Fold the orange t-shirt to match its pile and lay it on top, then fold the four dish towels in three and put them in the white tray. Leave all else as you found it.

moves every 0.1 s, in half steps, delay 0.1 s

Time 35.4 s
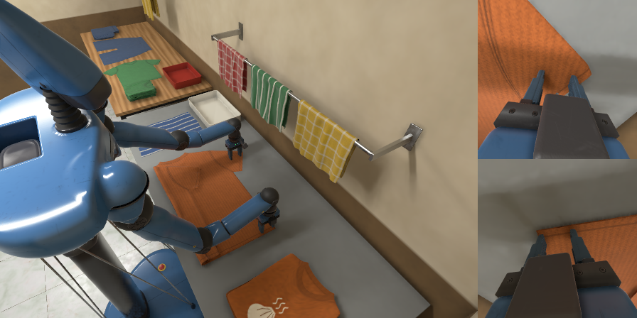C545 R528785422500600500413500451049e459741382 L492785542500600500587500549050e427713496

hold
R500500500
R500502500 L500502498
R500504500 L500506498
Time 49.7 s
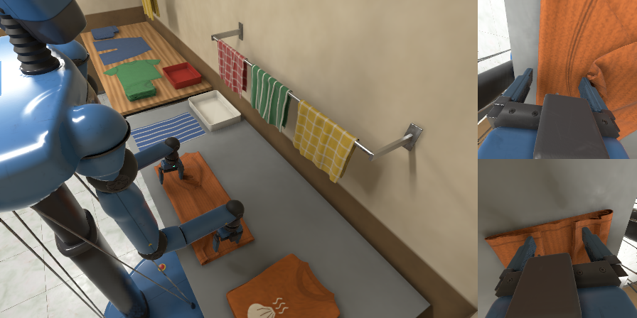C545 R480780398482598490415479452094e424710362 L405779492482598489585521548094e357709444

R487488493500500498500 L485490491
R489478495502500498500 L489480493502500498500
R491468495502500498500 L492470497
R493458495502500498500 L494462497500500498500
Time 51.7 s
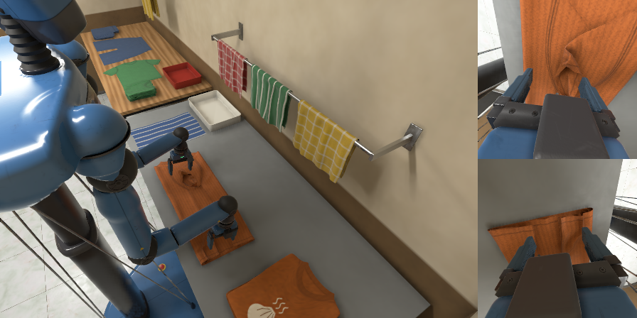C545 R477769396484598492414482452094e418710358 L422769499485598492586517548094e368710454

L532522517
L523528514
L517530510500500500500
L509530505500500502500
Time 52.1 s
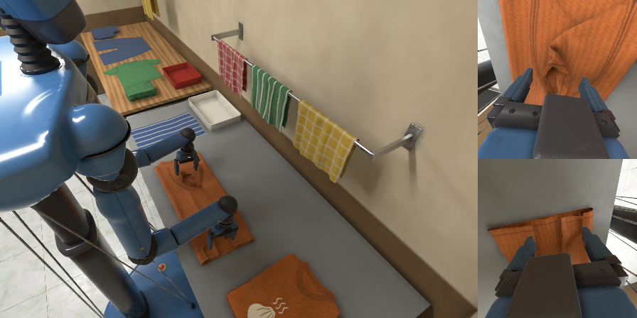C545 R477769396484598492414482452094e418710358 L428775503484598490586519548094e374710459

L500528500
L498524498500500500500
L496522498498500502500
L494514497
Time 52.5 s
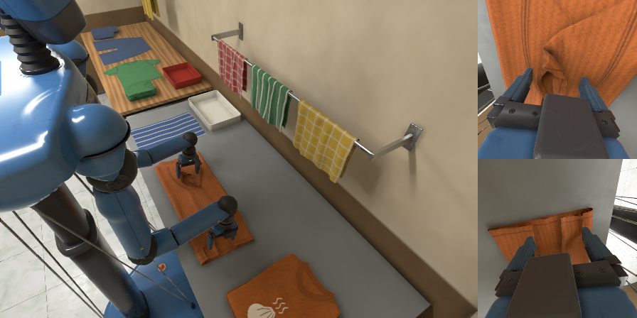C545 R477769396484598492414482452094e418710358 L427781503482598490586520548094e376709460

L487504493
L477500486
L466498481498500502500
L458498476
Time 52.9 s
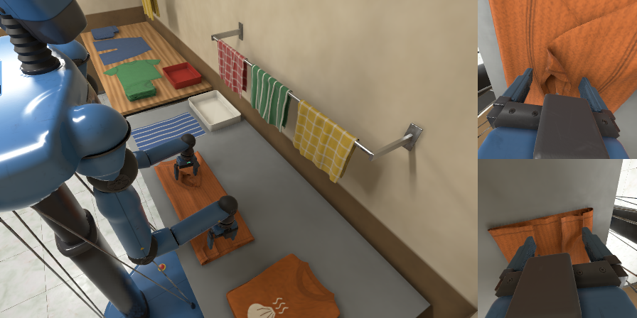C545 R477769396484598492414482452094e418710358 L422781500482598489585521547094e372710457

L458498476
L458500476
L460500478500500502500
L458500476
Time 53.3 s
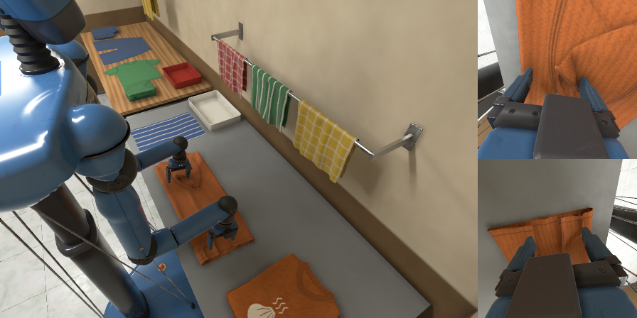C545 R477769396484598492414482452094e418710358 L413781495481598489585522548094e364710451

L456500476498500502500
L458500476
L460498476
L466498481500500502500
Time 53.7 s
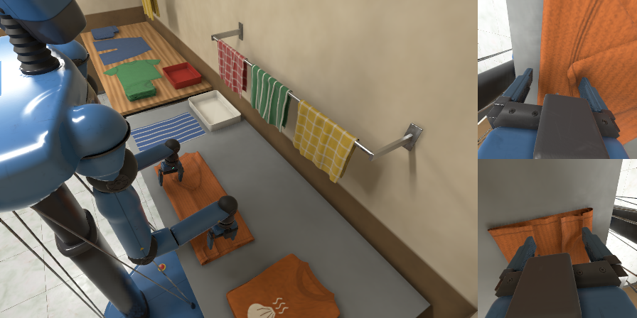C545 R477769396484598492414482452094e418710358 L404781489480597488585523547094e356709444

L475498486
L483492492
L489484493
L491472495
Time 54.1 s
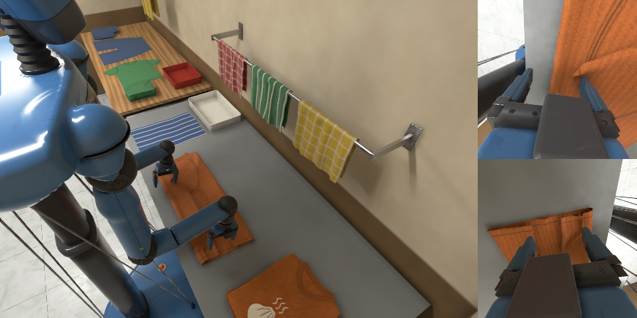C545 R477769396484598492414482452094e418710358 L399779487480597489585523548094e353708441

L494464497
L496458496
L496456496
L498472498
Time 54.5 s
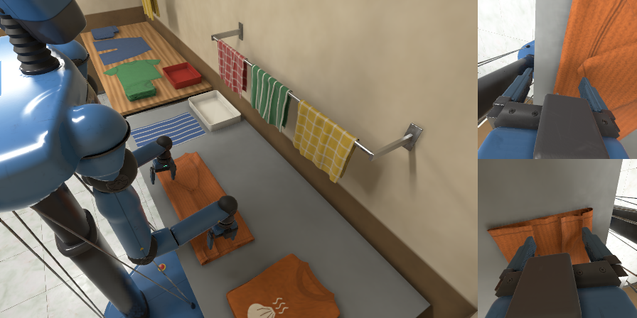C545 R477769396484598492414482452094e418710358 L398770486480597489585523547094e351708439

hold
hold
L500500502
hold
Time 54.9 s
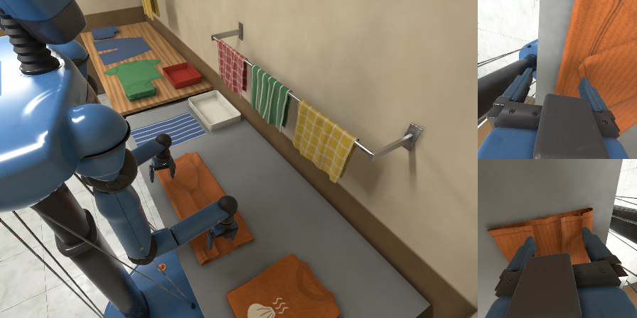C545 R477769396484598492414482452094e418710358 L398769486480597488585523547094e351708439

B499501494
B496504484
B494507472
B491510462
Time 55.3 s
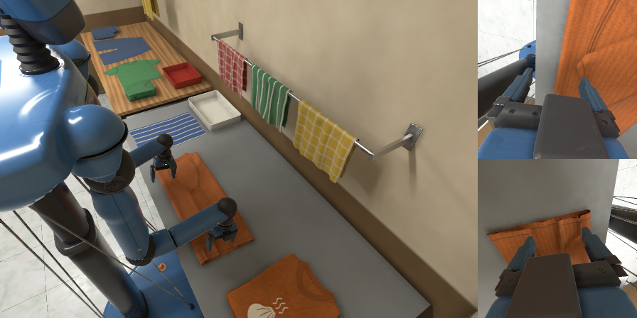C545 R475770392484598493412482456094e415710357 L401769486479597489587524543094e351708441

B489512452
B487514444
B486516437
B485518431
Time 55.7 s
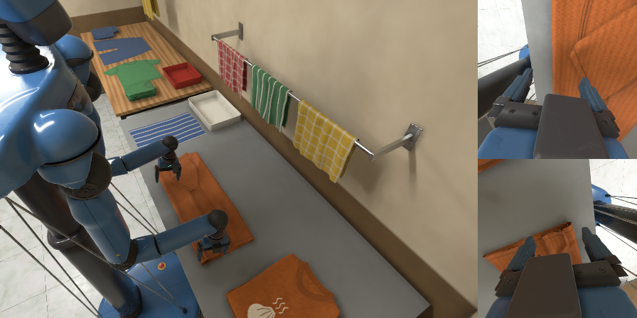C545 R465769378483598496406482472094e399710354 L407769483478597493593523528094e351708447

B485519427
B484519425
B484520424
B484519425
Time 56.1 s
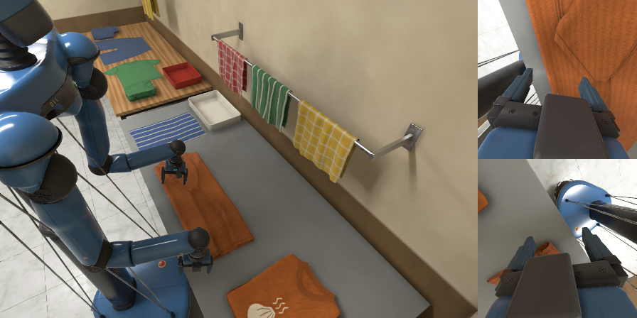C545 R448769363482598500402482494094e379710354 L416769478477597498597524506094e354708456

B485518428
B486517433
B487516439
B488513447
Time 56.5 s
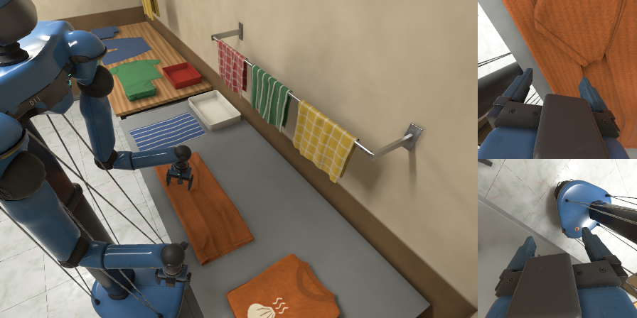C545 R429769352483598503403482515094e360710358 L423769472477597503596523485094e357708463

B490511456
B492508466
B495506476
B497503488
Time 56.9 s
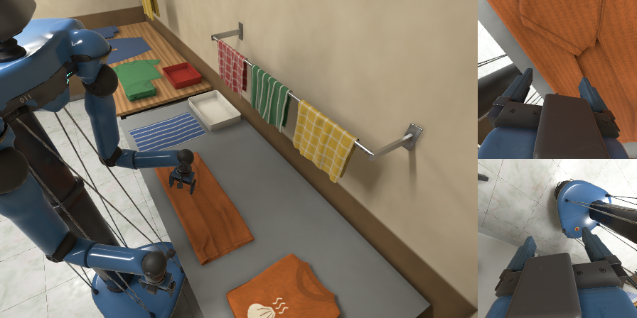C545 R419769349483598505405483526094e351710362 L426769468477597506594523475094e360708467

hold
hold
hold
hold
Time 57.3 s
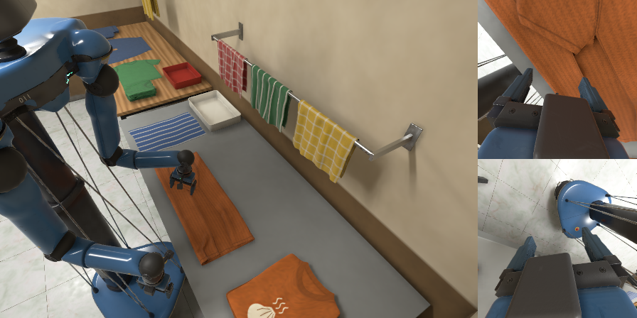C545 R419769348483598505405482526094e351710362 L426769468477597506594524474094e360708467

hold
R505496506500494498460 L510498497500502498460
R509494509500486496460 L522494494500506496460
R513494511502482496460 L529494491500508496460
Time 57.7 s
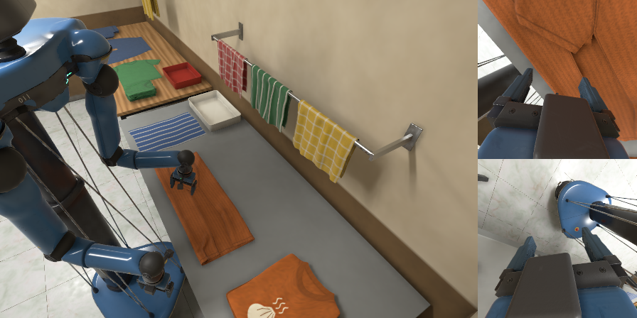C545 R420769349484599504404484521094e351710362 L429768467479598506593522472094e361708467

R515494513502480496500 L531494491500508496500
R515492515501478494500 L533492489499510494464
R515492515501476494470 L535492489499510494500
R515492515501476494500 L537492488497510494500
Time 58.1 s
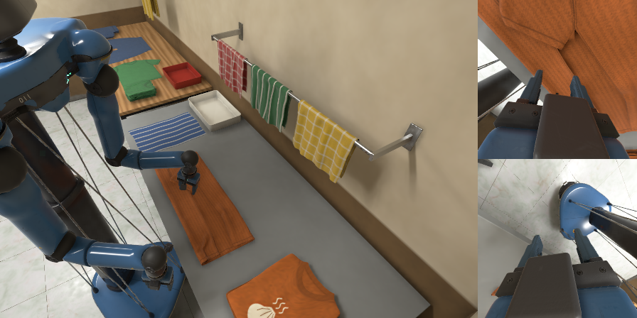C545 R423767352488599503401487505054e351710362 L436767465483598508592519465050e366709468

R518490516501476494500 L539492486497510494500
R520490518501474494500 L539492484499512494500
R522492518501472492500 L543492484499512492500
R520492518501470492500 L545492484499512492500
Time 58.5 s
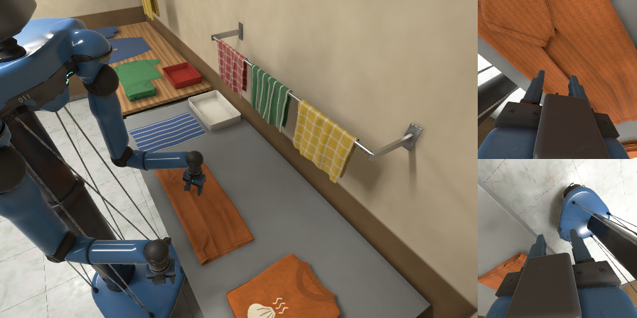C545 R427765356492600502402493484050e352710362 L445765461489599508589514457050e372710467

R520490520501470492500 L543492482499514492500
R520490520501468492500 L544492480499514492500
R520492520501468492500 L544492480497514492500
R522492520503468492500 L546492480497514492500
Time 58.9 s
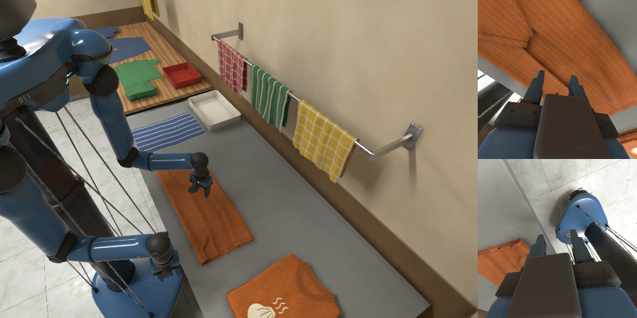C545 R432763361498600501408499461050e353710361 L455763457495600508585508448050e379710466

R522492520503466492500 L544492478499514492500
R522494522501466492500 L544494476499514490500
R520494522501466492500 L544494474499514490500
R520494522501466492500 L544494474499514492500
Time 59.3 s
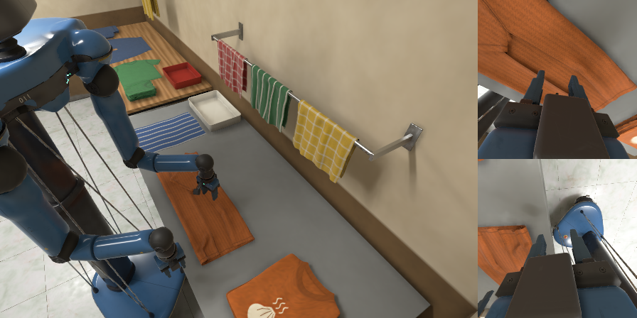C545 R437762365504600503422505438050e355710361 L465762452503600507579502439050e386710465

R520496520501466492500 L542496472497514492500
R520498520501464494500 L539498470497514494500
R520500522502464496500 L539498470498514496500
R518500520500464498500 L537500468498512498500
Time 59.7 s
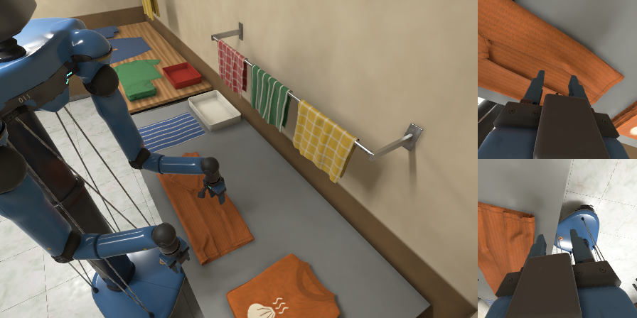C545 R441762370508600505442509419050e358710361 L474761445508600505572498430050e393709463

R518498520498466500500 L535500469498508500500
R516500521496466500500 L537498468498508502500
R516500519496464500500 L535498469498510502500
R516498519498464502500 L533500469498510502500
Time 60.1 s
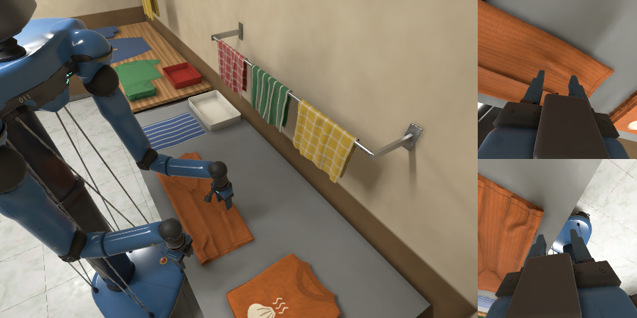C545 R445762375506600505467506406050e363710362 L482762438507600503566498425050e402707459

R516498519498466502500 L533500469498508502500
R516500517498468500500 L533498469498508502500
R514500517498468500500 L531498469500508504500
R514500517496468502500 L529498469500508502500
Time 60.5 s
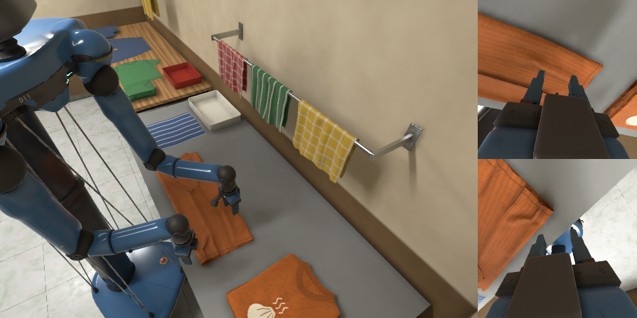C545 R449762379504600504492505400050e368709363 L490762431504600503561499421050e411704455

R513500515496470502500 L529500471498508502500
R513498515498470500500 L527500471498508502500
R511498515498470500500 L525498472498508502500
R511500515498472500500 L523498472498508502500
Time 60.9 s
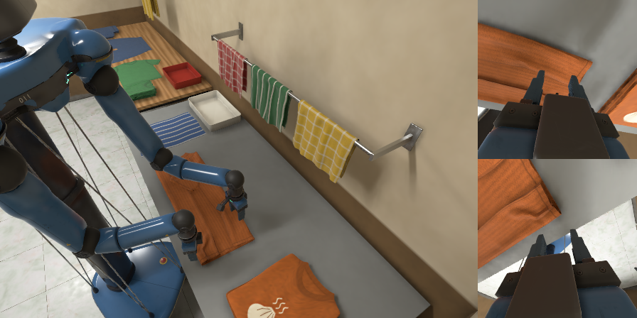C545 R452762382502600503516502401050e372709365 L496762424503600502556500417050e419700451

R509500513498474500500 L521498472498506502500
R509500511498476502500 L520500474498506502500
R509498511498478502500 L520500476498506500500
R509498511498478500500 L518498476500506500500
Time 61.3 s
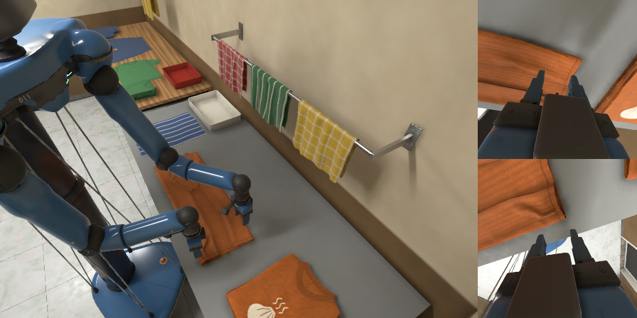C545 R454761385501600501534501406050e376708366 L501762418501600500552500415050e426696448

R507500509498480500500 L516498478500506502500
R507500509498482500500 L514498481498504502500
R507498507500484500500 L510498483498504500500
R502498504500490500500 L505500489
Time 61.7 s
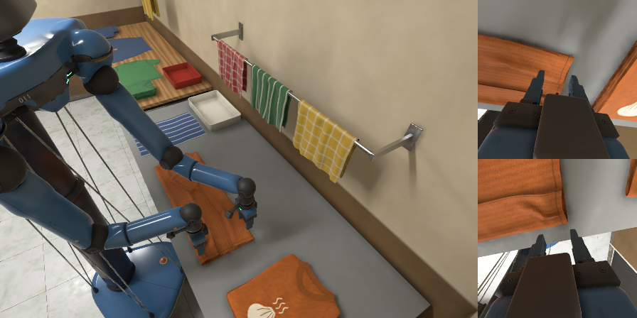C545 R456761387500600500548500412050e378707367 L504761414500600500549500413050e431692445

L502500496
L500498500500500500500
L500498500
R500502500 L500500500
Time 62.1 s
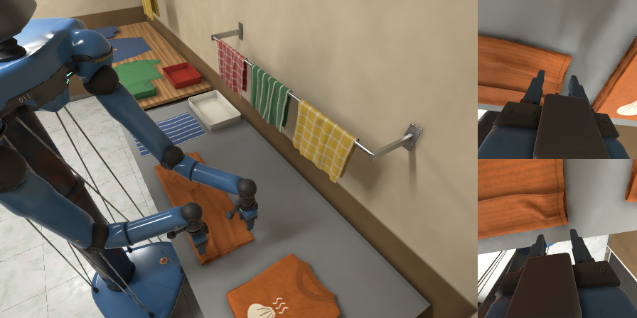C545 R456761387500600500549500413050e378707367 L504761413500600500549500413050e431691444

R500510500e500510500 L500510500e502508500
R500524500e500526500 L500524500e502526500
R500540500e500538500 L500540500e500538500
R500550500e500542500 L500548500e502540500
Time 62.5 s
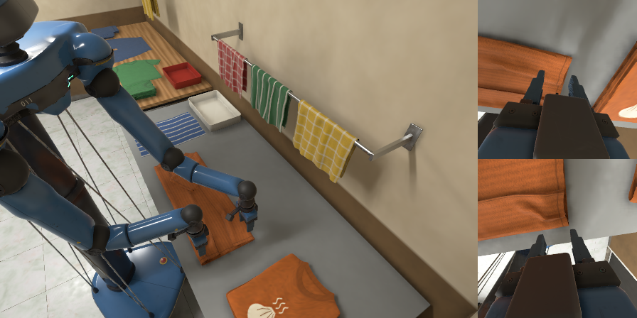C545 R456767387500600500549500413050e378712367 L504767413500600500549500413050e431696444

R500546500e500540500 L500546500e502538500
R500540500e500538500 L500542500e502538500
R498536500e500538500 L500538500e500538500
R498530500e500538500 L498528500e498540500
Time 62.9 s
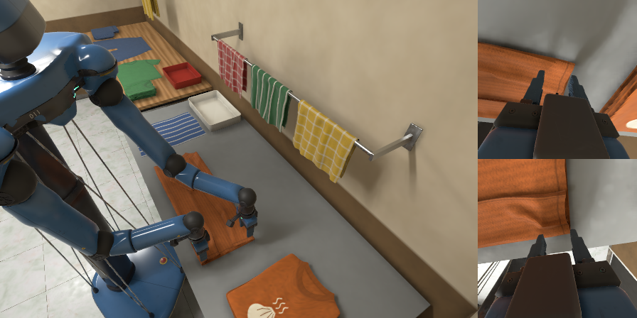C545 R456777387500600500549500413050e378721367 L504777413500600500549500413050e432705444

R500516500e502530500 L498514500e498532500
hold
hold
L500500500
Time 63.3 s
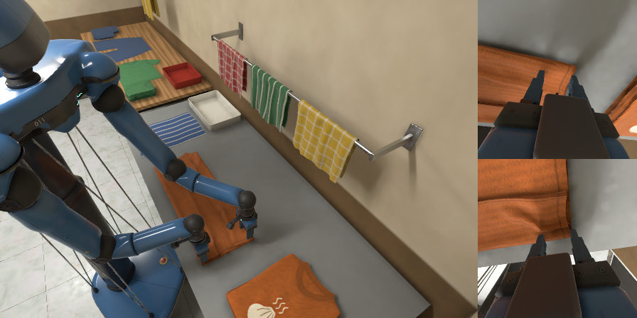C545 R456779387500600500549500413050e378725367 L504779413500600500549500413050e431709444

hold
hold
R498508502 L500506502
R494516505 L502516504
R495520507 L505520506
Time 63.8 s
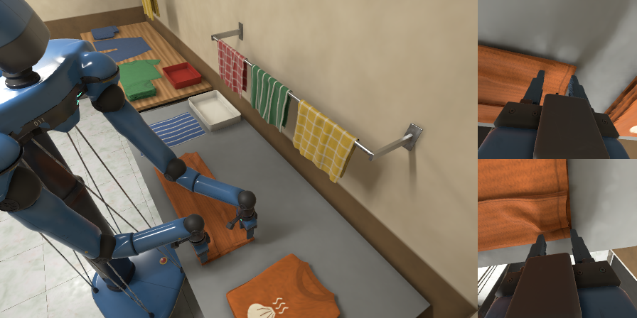C545 R456780387500600500549500413050e378725367 L504780413500600500549500413050e432708444

R495522509 L505520506
R497516506 L501514506
L500506502
hold
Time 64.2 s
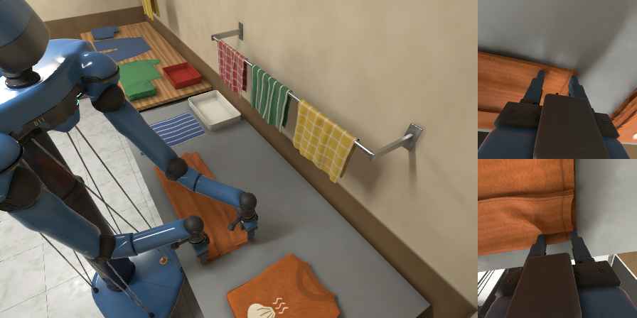C545 R455784388500600500549500413050e378725367 L505784415500600500549500413050e433707444

hold
hold
L500502500
R500502500 L500504502
